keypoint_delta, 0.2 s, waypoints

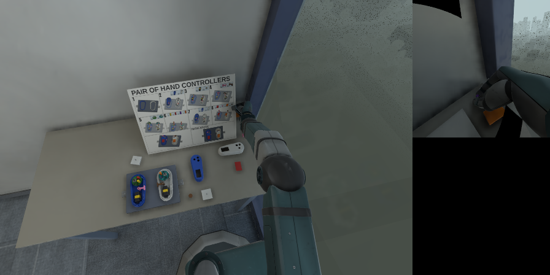R 150 744 609, -52 64 57, 74 -1 67, 0, tips 15 37 124, 16 57 125, 7 44 69. Base. Head 77 60. Camera 764, 0 87 50, 100 0 0

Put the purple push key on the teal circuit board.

R504489495t500505498i501496499m500500500 B500500500
